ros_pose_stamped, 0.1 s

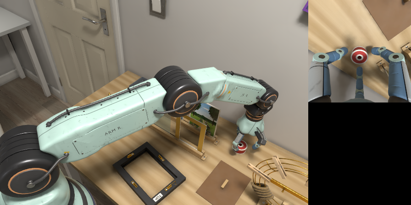R 657 -136 57, -1 0 -100, -51 86 0, 65, tips 0 -41 147, 35 20 146, -35 20 146. Base. Camera 12 -429 841, 43 60 -67, 81 -59 -1
pose: {position: {x: 0.6572, y: -0.1357, z: 0.0573}, orientation: {x: 0.264, y: -0.964, z: 0.001, w: 0.003}}
gripper: {position: 0.0652}
thumb: {thumb_x: 0.0000, thumb_y: -0.0409, thumb_z: 0.1466}
index: {index_x: 0.0350, index_y: 0.0204, index_z: 0.1464}
middle: {middle_x: -0.0350, middle_y: 0.0201, middle_z: 0.1463}
base: {forward: 0.0000, left: 0.0000, turn_left: 0.000}

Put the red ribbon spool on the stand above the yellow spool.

pose: {position: {x: 0.6626, y: -0.1257, z: 0.0483}, orientation: {x: 0.265, y: -0.964, z: 0.001, w: 0.004}}
gripper: {position: 0.0683}
thumb: {thumb_x: 0.0000, thumb_y: -0.0416, thumb_z: 0.1464}
index: {index_x: 0.0367, index_y: 0.0213, index_z: 0.1464}
middle: {middle_x: -0.0367, middle_y: 0.0210, middle_z: 0.1463}
base: {forward: 0.0000, left: 0.0001, turn_left: 0.000}
